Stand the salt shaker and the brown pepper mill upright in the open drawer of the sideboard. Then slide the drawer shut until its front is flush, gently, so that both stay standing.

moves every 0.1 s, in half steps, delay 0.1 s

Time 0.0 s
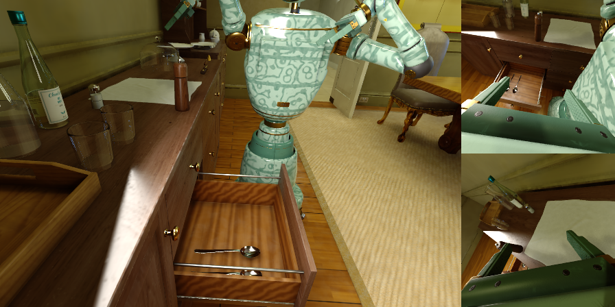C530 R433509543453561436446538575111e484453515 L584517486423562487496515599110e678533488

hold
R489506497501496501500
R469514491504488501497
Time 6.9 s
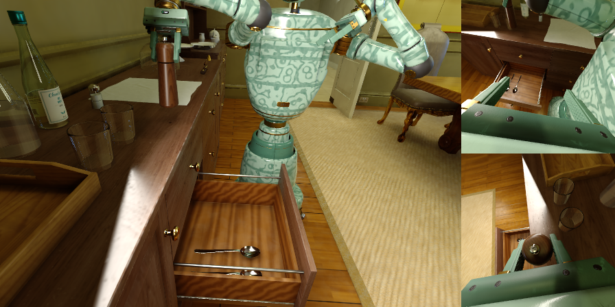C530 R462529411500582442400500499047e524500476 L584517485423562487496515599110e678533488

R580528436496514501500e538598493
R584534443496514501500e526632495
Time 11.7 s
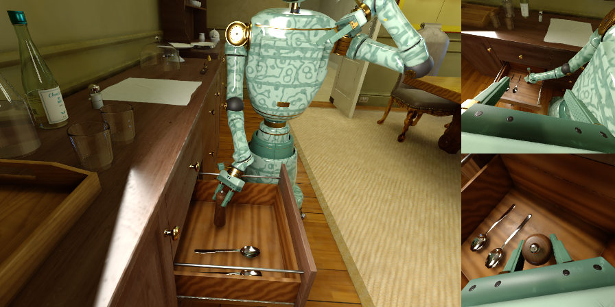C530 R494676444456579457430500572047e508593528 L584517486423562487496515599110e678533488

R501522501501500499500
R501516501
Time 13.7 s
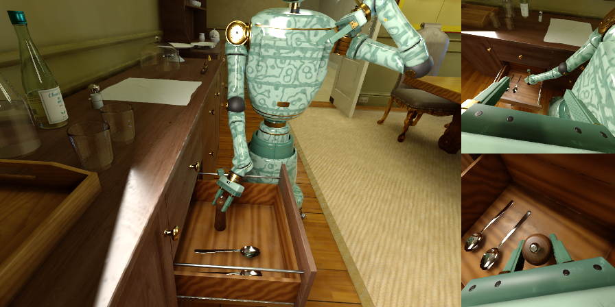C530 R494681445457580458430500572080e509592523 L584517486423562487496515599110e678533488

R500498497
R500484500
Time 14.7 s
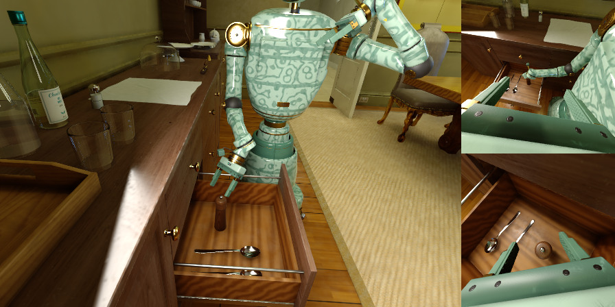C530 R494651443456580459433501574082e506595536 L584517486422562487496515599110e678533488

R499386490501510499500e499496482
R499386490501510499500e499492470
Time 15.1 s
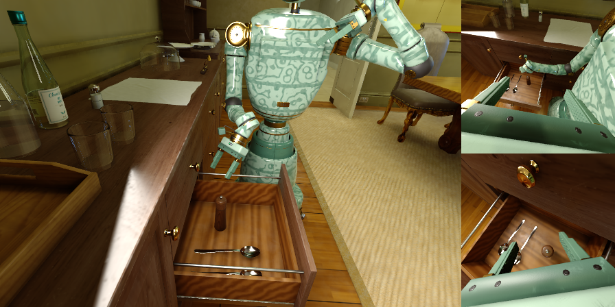C530 R494624440454580463438501578082e506594531 L584517486423562487496515599110e678533488

R500384492501508499500
R499384490501510499500
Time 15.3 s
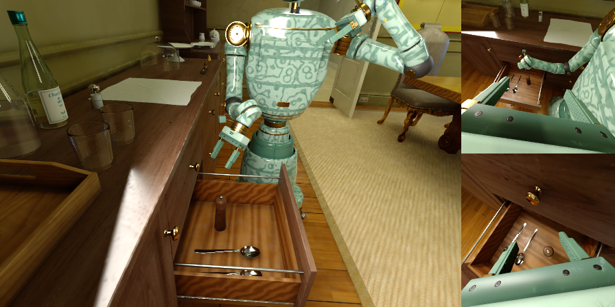C530 R494612439454581464439501580082e508593526 L584517486423562487496515599110e678533488

R499384490501510499500
R496384490501510499497e529470433
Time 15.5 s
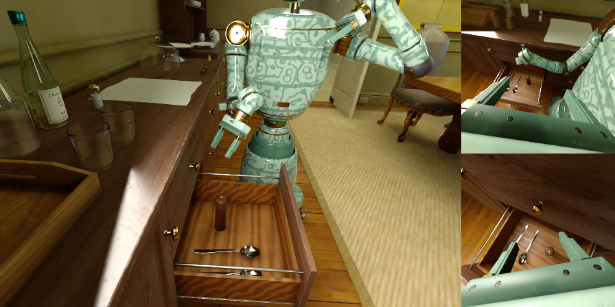C530 R494600438453581466442501581082e510590520 L584517486423562487496515599110e678533488

R489386489500508500500
R475390486500506500500
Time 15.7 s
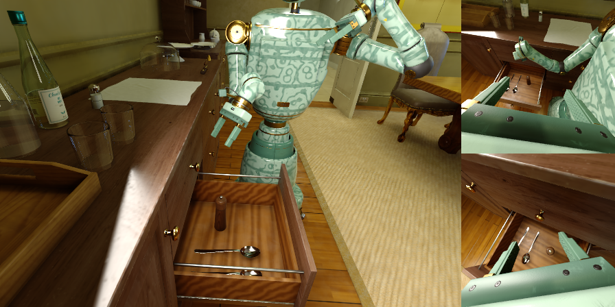C530 R494591438452581467444501583079e514587513 L584517486423562487496515599110e678533488

R458396482503504500500
R439408489
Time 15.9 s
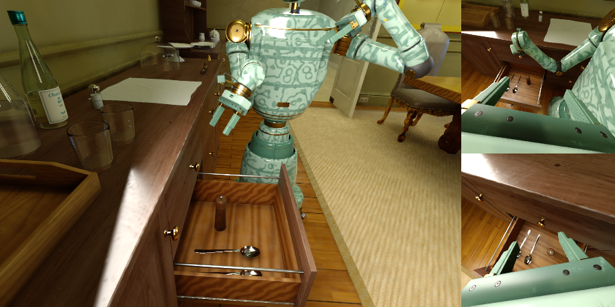C530 R491580436452582467445501583079e519582506 L584517486423562487496515599110e678533488

R422424506501500499500
R409436521500498500500
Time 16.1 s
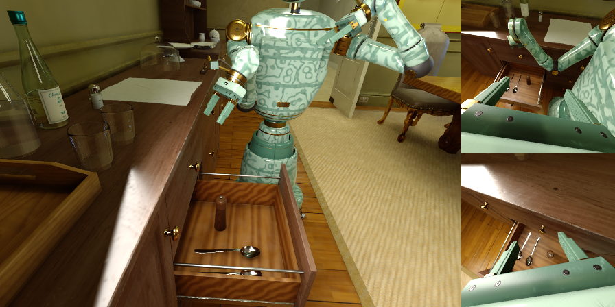C530 R484571435452582468445500584079e520577500 L584517485423562487496515599110e678533488

R403444530500498500500e481470466
R402448534501496501500e474468464
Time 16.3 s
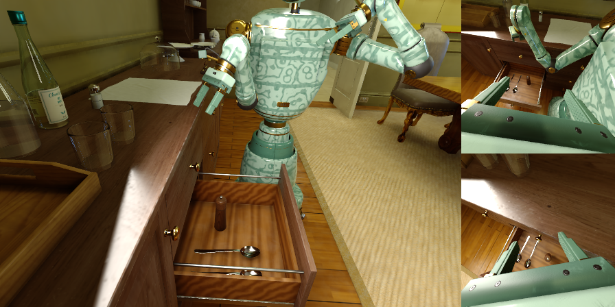C530 R472564438454582468444501583079e519574497 L584517486423562487496515599110e678533488

R402450534501496501500e471464461
R401452535500496500500e469458457
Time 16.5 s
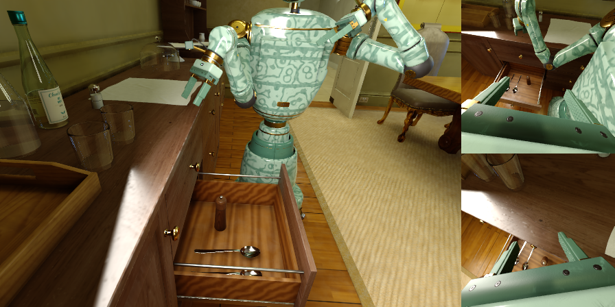C530 R464560440454583467442501582079e516570493 L584517486423562487496515599110e678533488

R399452534500496500500e474444453
R398456535503496500500e465442456
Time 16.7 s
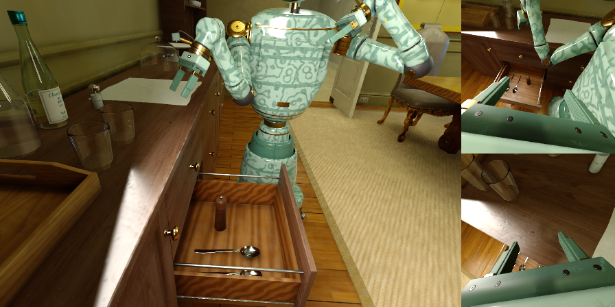C530 R454555443455583466441501581079e513565488 L584517486423562487496515599110e678533488

R396460534503496500500e457440458
R392466532501494501500e448440464
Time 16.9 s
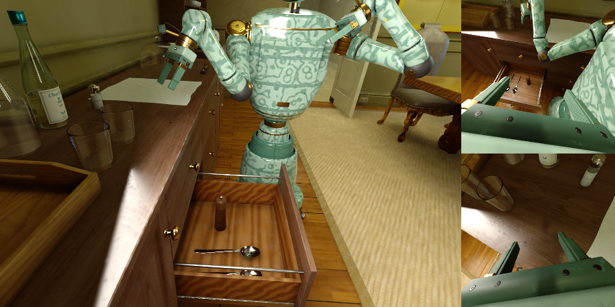C530 R443551447456583466440500580079e509558483 L584517486422562487496515599110e678533488

R392470530500494500500e434448475
R391476531500494500497
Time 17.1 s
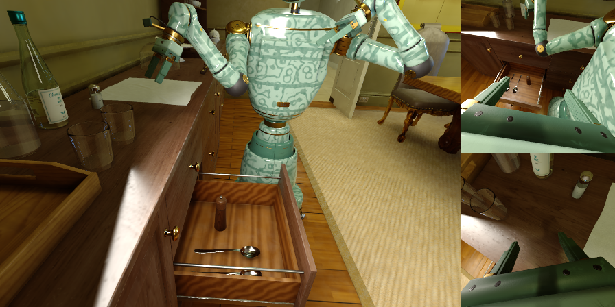C530 R432548450457584465437501578079e502552480 L584517486423562487496515599110e678533488

R391482531500492500497
R389486530501492501500
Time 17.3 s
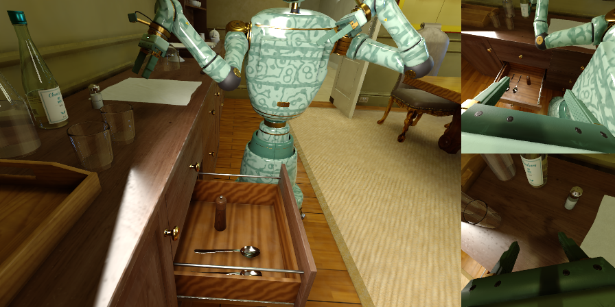C530 R418545453459584464435501576076e493548480 L584517486423562487496515599110e678533488

R391490528501492501500
R392496527500490500500
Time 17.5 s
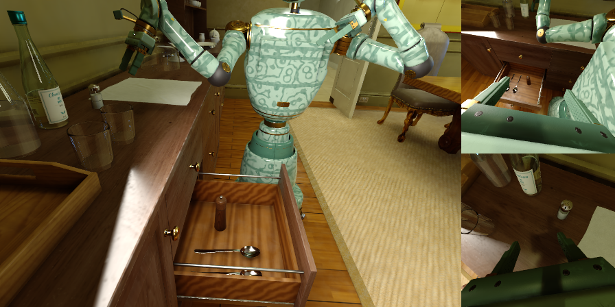C530 R407544456461584464432500574076e483545481 L584517486422562487496515599110e678533488

R394500525499490501500
R408502523499492501500
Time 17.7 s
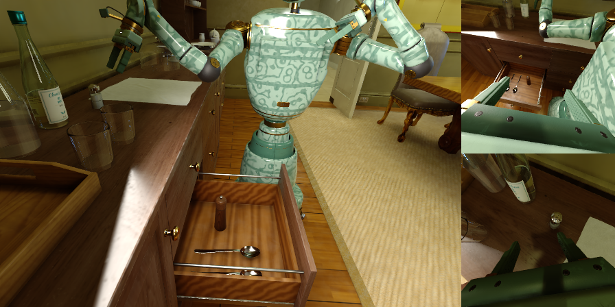C530 R398544458462585462430501571076e473542484 L584517486422562487496515599110e678533488

R432502516499494501500
R459498509
